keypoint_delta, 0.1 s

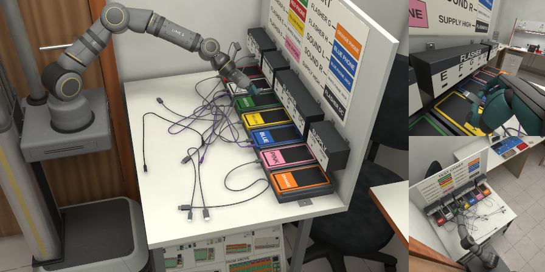R 162 837 1200, 58 79 18, 37 -6 -93, 3, tips 15 30 90, 15 54 90, 5 38 53. Base. Camera 1760, -1 65 76, 100 1 0

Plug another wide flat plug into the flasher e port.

R535503514507499487501499495t502513492i502487493m500500500 B500500500
